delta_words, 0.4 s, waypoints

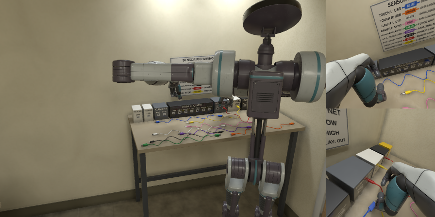R 472 744 1930, -9 97 22, 93 1 36, 11, tips 24 36 133, 26 80 135, 9 55 93. L 91 600 1763, 23 97 10, 40 0 -92, 11, tips 24 -36 134, 26 -81 135, 8 -54 93. Base. Camera 817, -1 36 93, 100 2 0

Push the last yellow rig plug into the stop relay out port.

R left 43 up 6 near 37 ccw 17 open 1t500500500i500500500m500500499 L left 1 near 1 tipaway 0 open 1t500501500i500500500m500501500 B500500500
